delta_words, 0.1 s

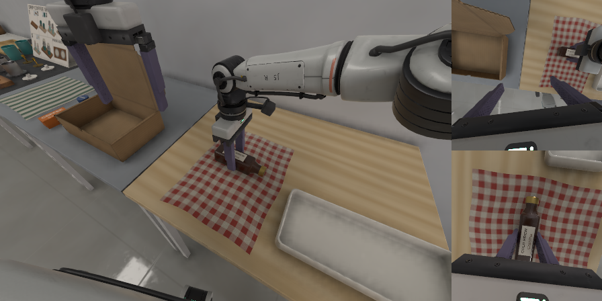R 31 411 343, 8 100 -5, -50 0 -86, 46. L -205 205 344, 0 100 0, 98 0 -21, 128. Base. Camera 432, 0 73 68, 100 0 0

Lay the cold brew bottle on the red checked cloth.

R right 0 tipaway 0 open 26 L right 0 B500500500
